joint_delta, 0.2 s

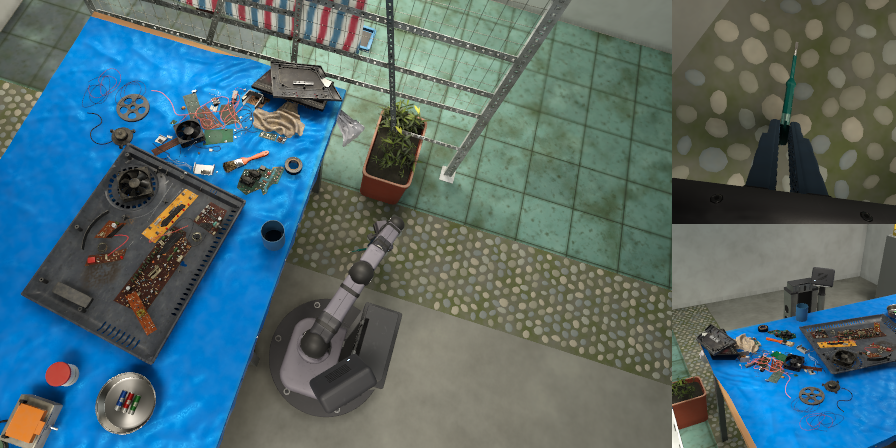R joints 107 65 54 10 71 40, -48 -511 59, 20 11 -97, 49 -87 0, 11. Torso joints 30. Camera 54 206 2151, 4 -35 -94, -95 -30 7

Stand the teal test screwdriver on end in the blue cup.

R500508498500495499497 T522
